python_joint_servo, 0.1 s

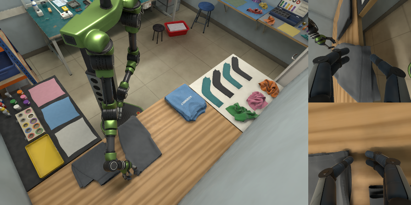R joints 68 20 56 49 -87 37, 391 -658 813, 41 -20 -89, -53 -84 -6, 28, tips 0 -23 146, 12 21 147, -12 22 147. L joints -87 -8 89 8 -58 17, 112 -255 831, 19 -85 -50, -39 40 -83, 49, tips 0 34 146, 12 -32 147, -12 -32 147. Torso joints 728. Base. Camera 525 -842 2160, -10 53 -84, 96 29 7
right.servo_j([1.191, 0.346, 0.975, 0.861, -1.523, 0.644])
right.gripper.move(0.028)
right.move_thumb(0.000, -0.023, 0.146)
right.move_index(0.012, 0.021, 0.147)
right.move_middle(-0.012, 0.022, 0.147)
left.servo_j([-1.519, -0.147, 1.555, 0.148, -1.014, 0.304])
left.gripper.move(0.049)
left.move_thumb(0.000, 0.034, 0.146)
left.move_index(0.012, -0.032, 0.147)
left.move_middle(-0.012, -0.032, 0.147)
torso.move(0.728)
base.move(0.000, 0.000, 0.000)

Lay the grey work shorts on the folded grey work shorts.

right.servo_j([1.187, 0.320, 1.070, 0.835, -1.551, 0.689])
right.move_thumb(0.000, -0.024, 0.146)
right.move_middle(-0.012, 0.023, 0.146)
left.servo_j([-1.531, -0.168, 1.585, 0.142, -1.020, 0.320])
left.gripper.move(0.054)
left.move_thumb(0.000, 0.037, 0.146)
left.move_index(0.012, -0.035, 0.147)
left.move_middle(-0.012, -0.036, 0.147)
